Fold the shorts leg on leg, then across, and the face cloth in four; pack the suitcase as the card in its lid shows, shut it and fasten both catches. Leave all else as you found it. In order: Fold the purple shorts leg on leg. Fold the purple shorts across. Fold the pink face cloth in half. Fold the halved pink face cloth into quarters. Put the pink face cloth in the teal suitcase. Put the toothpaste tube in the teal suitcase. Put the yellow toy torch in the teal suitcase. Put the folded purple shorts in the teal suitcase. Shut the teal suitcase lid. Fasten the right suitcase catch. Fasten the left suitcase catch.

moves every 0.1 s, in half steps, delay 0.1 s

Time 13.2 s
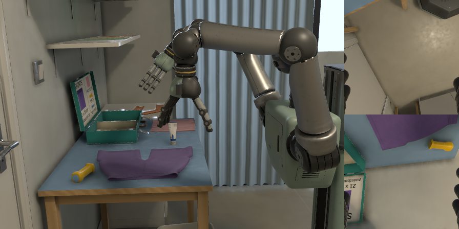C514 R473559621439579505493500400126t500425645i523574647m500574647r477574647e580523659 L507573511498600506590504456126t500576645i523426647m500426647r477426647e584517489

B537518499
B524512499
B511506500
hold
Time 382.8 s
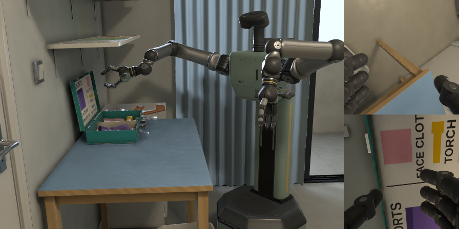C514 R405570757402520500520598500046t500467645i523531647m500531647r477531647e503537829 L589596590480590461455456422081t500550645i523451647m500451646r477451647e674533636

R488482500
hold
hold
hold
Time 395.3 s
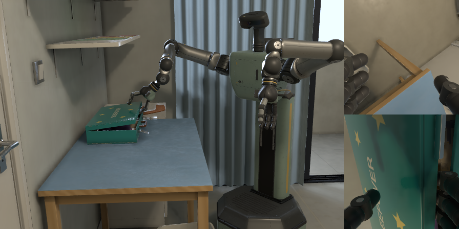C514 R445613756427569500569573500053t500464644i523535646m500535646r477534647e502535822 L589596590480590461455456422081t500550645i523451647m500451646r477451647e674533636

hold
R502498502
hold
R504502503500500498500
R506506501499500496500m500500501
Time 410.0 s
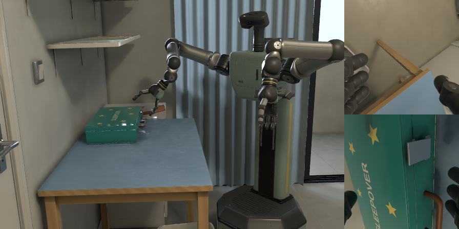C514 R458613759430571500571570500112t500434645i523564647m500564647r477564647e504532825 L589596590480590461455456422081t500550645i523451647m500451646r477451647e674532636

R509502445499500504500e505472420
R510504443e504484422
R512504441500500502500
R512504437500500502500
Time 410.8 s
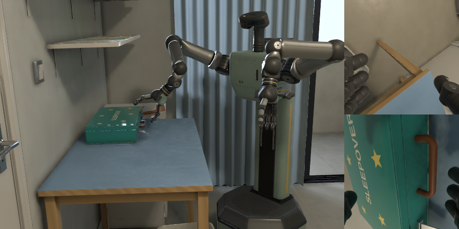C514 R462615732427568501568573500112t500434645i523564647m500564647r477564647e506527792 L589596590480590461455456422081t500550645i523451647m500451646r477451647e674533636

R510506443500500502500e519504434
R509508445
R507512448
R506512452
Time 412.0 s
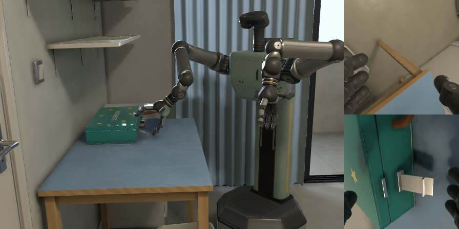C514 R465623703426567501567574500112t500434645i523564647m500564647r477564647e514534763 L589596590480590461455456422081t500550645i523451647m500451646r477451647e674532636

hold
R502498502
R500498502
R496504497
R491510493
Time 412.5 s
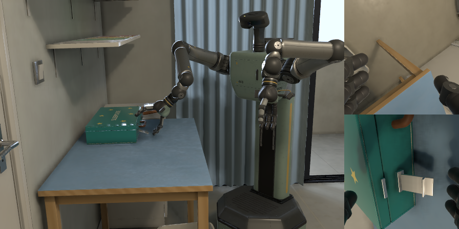C514 R465623703426567500567574500112t500434645i523564647m500564647r477564647e514534763 L589596590479590461455456422081t500550645i523451647m500451646r477451647e674532636

R487512490
R487512492
R484508496
R480502501
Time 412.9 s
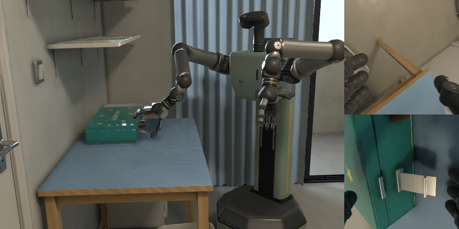C514 R462626701426567501567574500112t500434645i523564647m500564647r477564647e514537761 L589596590480590461455456422081t500550645i523451647m500451646r477451647e674532636

R477500503
R479500503
R480500501
R480500501
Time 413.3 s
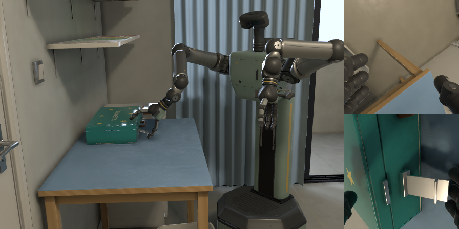C514 R458626701426567501567574500112t500434645i523564647m500564647r477564647e514538762 L589596590480590461455456422081t500550645i523451647m500451646r477451647e674532636

R487498504m500499500
hold
R497496504m500497501
Rm500496501
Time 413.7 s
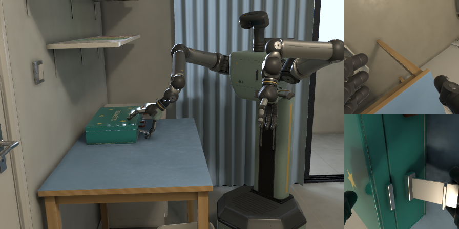C514 R455627701426567500567574500115t500434645i523565646m500567646r477564647e513539762 L589596590480590461455456422081t500550645i523451647m500451646r477451647e674532636

Rm500495501
R500492502
R500484502m500495502
R502478502i500498501m500495502e506486499
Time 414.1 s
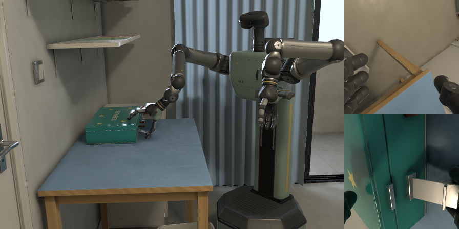C514 R455626701426567500567574500114t500434645i523565646m500566646r477564647e513538762 L589596590480590461455456422081t500550645i523451647m500451646r477451647e674532636

R503476504m500495502
R502474502500500498500m500494502
R500476502499500494500m500495501
R496476503499500492500i500501500
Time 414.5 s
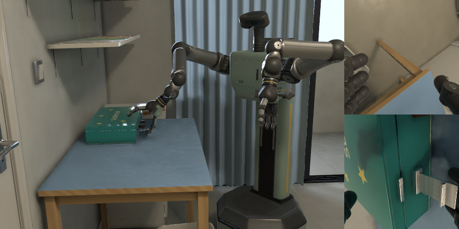C514 R456621701427568500568573500112t500434645i523563647m500563647r477564647e514534764 L589596590479590461455456422081t500550645i523451647m500451646r477451647e674532636

R494474503499500492500
R492474503501500494500
R488476502501500494500m500499500
R486478502499500492500m500500499
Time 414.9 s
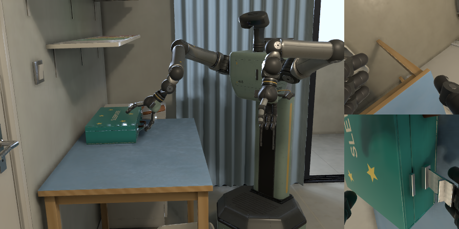C514 R454616701430572500572570500110t500434645i523564647m500561647r477564647e513532766 L589596590480590461455456422081t500550645i523451647m500451646r477451647e674532636

R483478504499500492500m500501500
R481482504499500494500
R480486501499500494500
R482488502501500494500
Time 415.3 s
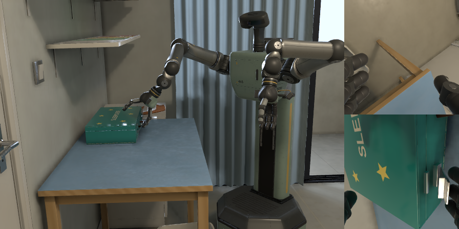C514 R450612701434576500576566500113t500434645i523564647m500564647r477564647e513531768 L589596590480590461455456422081t500550645i523451647m500451646r477451647e674532636

R484490502501500496500
R488494502500500498500
R490496503498500498500
R494496503498500498500m500498500
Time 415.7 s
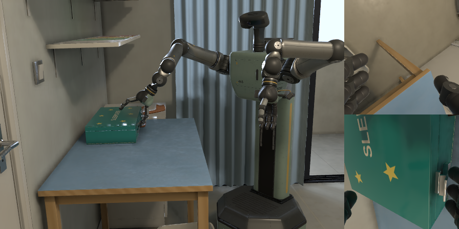C514 R447611701437577500577563500113t500434645i523564647m500565647r477564647e513531767 L589596590479590461455456422081t500550645i523451647m500451646r477451647e674532636

hold
Rm500498500
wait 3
R499498504
R497500504
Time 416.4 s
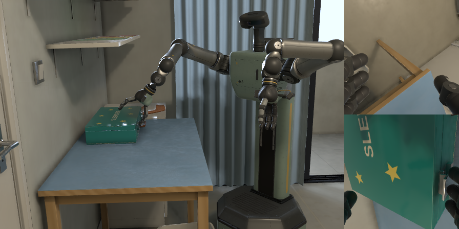C514 R446611701438578500578562499112t500434645i523564647m500564646r477564647e513532768 L589596590479590461455456422081t500550645i523451647m500451646r477451647e674532636

hold
hold
R501498504
Rm500499501
R497498504
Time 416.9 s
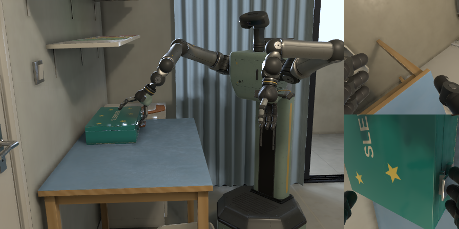C514 R446611701438578500578562499112t500434645i523564647m500564646r477564647e513532768 L589596590479590461455456422081t500550645i523451647m500451646r477451647e674532636

R496498503
hold
hold
R496500503
R494500503
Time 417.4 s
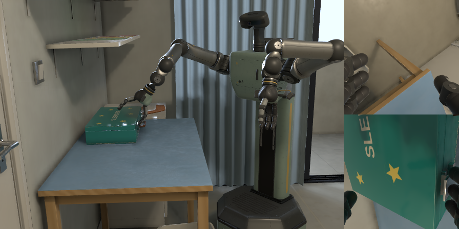C514 R445611701438578500578562499113t500434645i523564647m500565647r477564647e513532768 L589596590479590461455456422081t500550645i523451647m500451646r477451647e674532636

Rm500496501
Ri500499500m500495501
Rm500494501
hold
Ri500498500m500493501
R496500503
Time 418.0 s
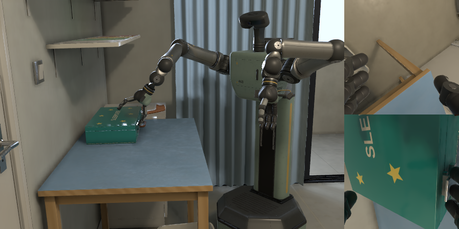C514 R445611701438578500578562500114t500434645i523565647m500566646r477564647e513532768 L589596590479590461455456422081t500550645i523451647m500451646r477451647e674532636

R494500503
Rm500493502
hold
R497498504
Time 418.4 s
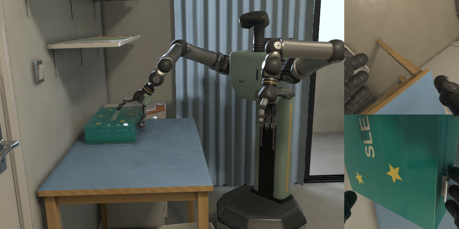C514 R444611701438578500578562499114t500434645i523564647m500565646r477564647e513532767 L589596590480590461455456422081t500550645i523451647m500451646r477451647e674532636

Rm500492502
R499498504
R508500503501500504500
R518500504501500506500i500501500
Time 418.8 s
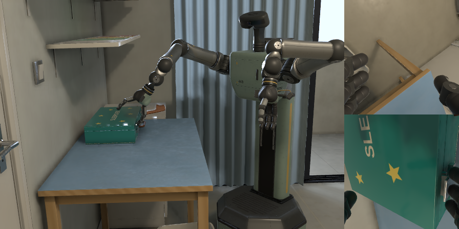C514 R444611701438578500578562499113t500434645i523564647m500565646r477564647e513532768 L589596590480590461455456422081t500550645i523451647m500451646r477451647e674532636

R526502503499500508500
R528502504499500508500m500499501
R526500503499500506500m500504499
R526500501499500506500m500505499
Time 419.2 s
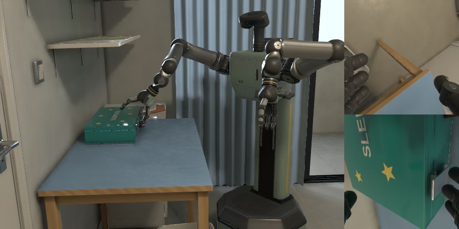C514 R450611701434575500575566500107t500434645i523564647m500559648r477564647e513531768 L589596590479590461455456422081t500550645i523451647m500451646r477451647e674532636

R526502503501500506500m500504499
R524502503501500504500
R516502502500500502500
hold
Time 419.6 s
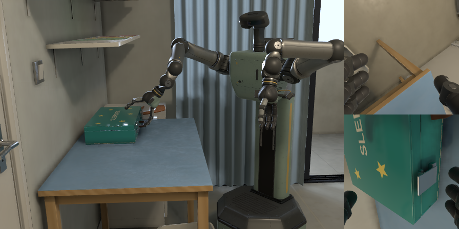C514 R454612701431572500572569500111t500434645i523564647m500563647r477564647e514530767 L589596590479590461455456422081t500550645i523451647m500451646r477451647e674532636

hold
R499498504
R501498504t500499500i500501500m500502500r500501500
R516496504496500497500
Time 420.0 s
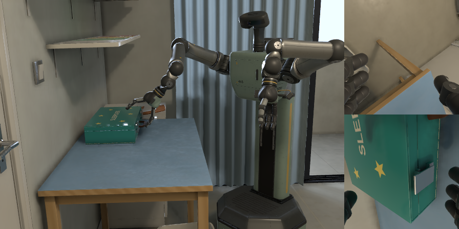C514 R455612701431572500572569500112t500434645i523565647m500563647r477564647e514530767 L589596590480590461455456422081t500550645i523451647m500451646r477451647e674532636

R532496502493498495500r500502500
R542494502493498493500t500499500i500501500m500501500
R546492500491498491500t500499500i500501500m500501500
R553492499489498488500t500498500i500502500m500502500r500502500
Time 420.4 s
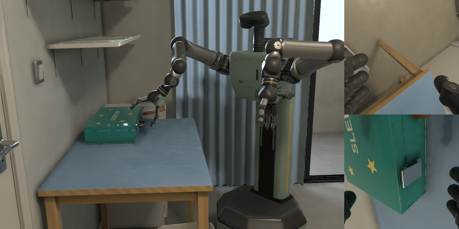C514 R462611701433575496575566498115t500432645i523566647m500566647r477566647e513528770 L589596590480590461455456422081t500550645i523451647m500451646r477451647e674532636

R557492500489498488500t500499500i500501500r500501500
R559492500489496488500t500498500i500502500m500502500r500502500
R561492498488496486500t500499500i500501500r500501500
R561492498488496484500t500498500i500502500m500502500r500502500
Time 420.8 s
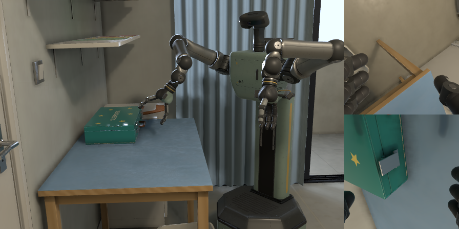C514 R476610700441580487581559494120t500430645i523568646m500568647r477568646e511525776 L589596590479590461455456422081t500550645i523451647m500451646r477451647e674532636

R563490496488494484500t500499500i500501500m500501500r500501500
R561490496488494486500t500498500i500502500m500502500r500502500
R559490496490494487500t500499500i500501500m500501500r500501500
R557490494490494485500t500498500i500502500m500502500r500502500
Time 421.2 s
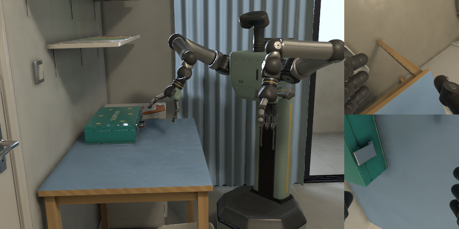C514 R489608698450584477587549492124t500428645i523571646m500571647r477570646e510524781 L589596590479590461455456422081t500550645i523451647m500451646r477451647e674532636

R553490493490494485500i500501500m500501500r500501500
R549492494490492485500t500498500i500502500m500502500r500502500
R545492494490492487500t500499500i500500501m500501500r500501500e496500518
R541492495491494489500t500498500i500502500m500502500r500502500
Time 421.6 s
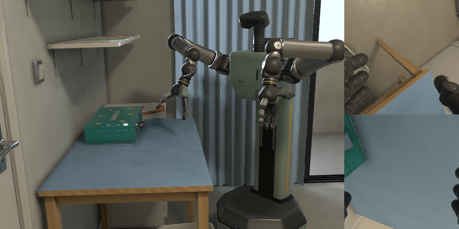C514 R501607695461587468592539494126t500426644i523573646m500573646r477573646e509524785 L589596590480590461455456422081t500550645i523451647m500451646r477451647e674533636

R533492496493494491500
R520496499497496494500i500501500
hold
hold
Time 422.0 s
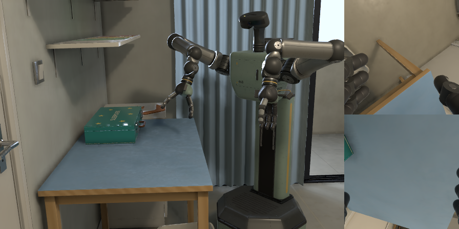C514 R505606694466587465594535495126t500424644i523574646m500574646r477574646e508524787 L589596590479590461455456422081t500550645i523451647m500451646r477451647e674533636

hold
hold
hold
hold
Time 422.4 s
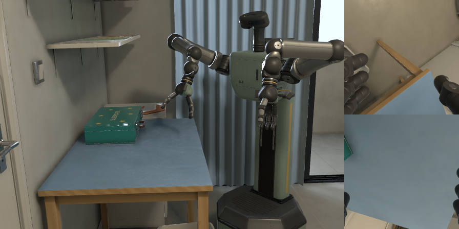C514 R505606694466587465594535495126t500424644i523574646m500574646r477574646e508525787 L589596590480590461455456422081t500550645i523451647m500451646r477451647e674533636

hold
hold
hold
hold
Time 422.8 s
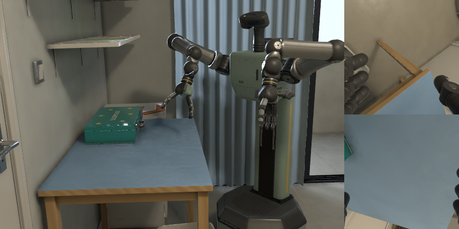C514 R505606694466587465594535495126t500424644i523574646m500574646r477574646e508525787 L589596590480590461455456422081t500550645i523451647m500451646r477451647e674533636

done
